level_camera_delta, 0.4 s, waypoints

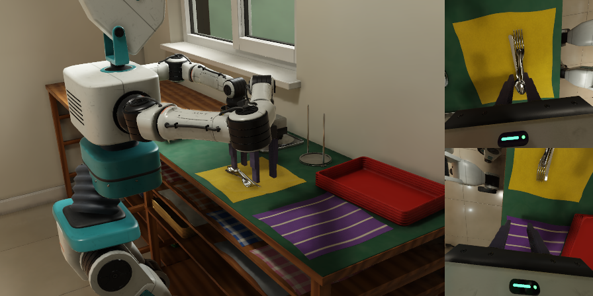R 89 589 1322, 0 100 0, 87 0 49, 46. L 22 652 1574, 0 100 0, -87 0 -49, 27. Base. Camera 702, -2 35 94, 100 5 0

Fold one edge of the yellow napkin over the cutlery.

R471522538500500500497 L483489505500500501502 B500500500
